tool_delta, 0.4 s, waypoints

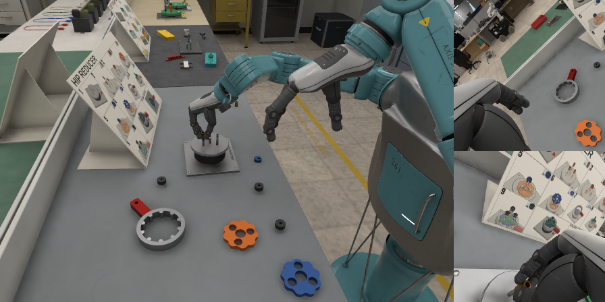R -52 468 728, 0 100 -1, -86 0 50, 3, tips 15 36 124, 24 53 126, 6 55 125. L 135 260 432, 0 100 0, 98 0 20, 96, tips 15 12 123, 21 -106 124, 4 -106 125. Base. Camera 1409, 2 58 81, 100 -3 0

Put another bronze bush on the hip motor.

R500500510500500500497t500506499i500497499m499496498
